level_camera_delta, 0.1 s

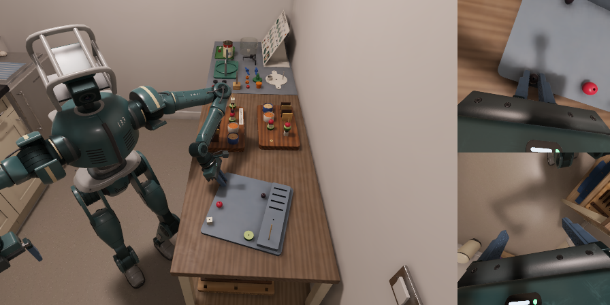R -580 778 332, 0 100 0, 72 0 70, 110. L -17 982 823, 49 87 -9, -18 0 -98, 18. Base. Camera 1011, 0 70 72, 100 0 0

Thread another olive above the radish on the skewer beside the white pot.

L500489501500500500498 B500500500
